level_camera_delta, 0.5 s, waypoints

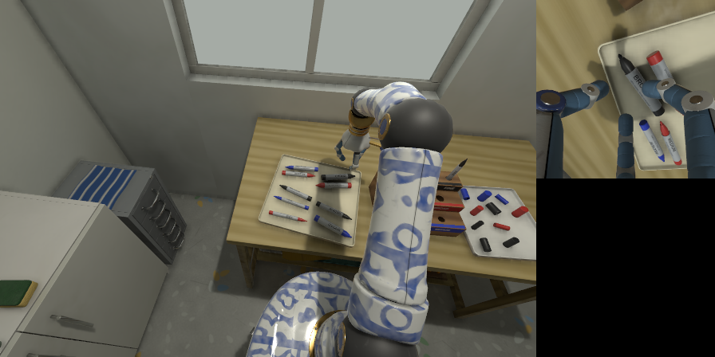R 296 647 584, 12 99 5, -88 13 -45, 41, tips 0 -29 147, 25 14 147, -24 14 147. Base. Camera 750, 0 79 61, 100 0 0

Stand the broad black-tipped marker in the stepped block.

R485552506494498515501t500500500i500500500m501499500 B500500500
